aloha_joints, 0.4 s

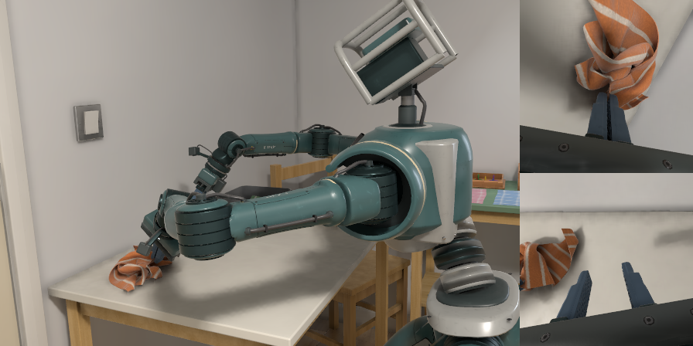R joints 92 24 -87 83 -108 63 -134, 615 -26 891, 51 29 -81, 33 -93 -12, 41. L joints 86 55 -94 104 -110 44 -45, 572 186 827, 57 -36 -74, 77 -7 63, 2. Torso joints 253. Base. Camera -169 1098 1237, 44 -88 -19, -90 -44 -4
[1.503, 0.963, -1.634, 1.816, -1.926, 0.771, -0.782, 0.02, 1.604, 0.413, -1.519, 1.455, -1.885, 1.104, -2.331, 0.37, 0.253, 0.000, 0.000, 0.000]

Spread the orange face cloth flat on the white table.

[1.507, 0.970, -1.631, 1.813, -1.879, 0.775, -0.819, 0.00, 1.604, 0.413, -1.519, 1.456, -1.884, 1.105, -2.331, 0.37, 0.253, 0.000, 0.000, 0.000]
